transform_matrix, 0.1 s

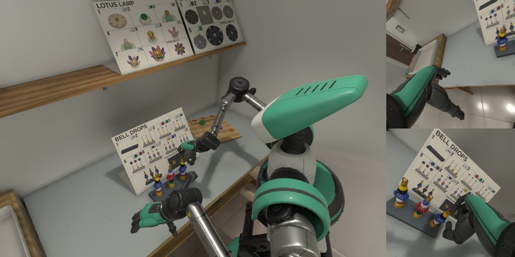R 464 -98 152, 13 -4 -99, 88 -46 13, 13, tips 18 27 107, 17 66 107, 7 43 74, -10 40 66, -21 40 59. L 413 299 232, -1 0 -100, -100 0 1, 96, tips 15 12 123, 21 -106 124, 4 -106 125, -13 -107 122, -28 -104 102. Base. Camera 180 654 883, 26 -78 -56, -95 -31 0
right matrix: 0.466 0.876 0.127 0.464 0.885 -0.464 -0.045 -0.098 0.019 0.133 -0.991 0.152; gripper: 0.013; thumb: 0.018 0.027 0.107; index: 0.017 0.066 0.107; middle: 0.007 0.043 0.074; ring: -0.010 0.040 0.066; little: -0.021 0.040 0.059
left matrix: -0.001 -1.000 -0.005 0.413 -1.000 0.001 0.004 0.299 -0.004 0.005 -1.000 0.232; gripper: 0.096; thumb: 0.015 0.012 0.123; index: 0.021 -0.106 0.124; middle: 0.004 -0.106 0.125; ring: -0.013 -0.107 0.122; little: -0.028 -0.104 0.102
base: 0.000 0.000 0.000

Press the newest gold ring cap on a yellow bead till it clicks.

right matrix: 0.467 0.878 0.102 0.464 0.884 -0.465 -0.043 -0.100 0.010 0.110 -0.994 0.140; gripper: 0.014; index: 0.016 0.068 0.111; middle: 0.007 0.044 0.073; ring: -0.010 0.040 0.065
left matrix: -0.001 -1.000 -0.007 0.415 -1.000 0.001 0.004 0.299 -0.004 0.007 -1.000 0.231
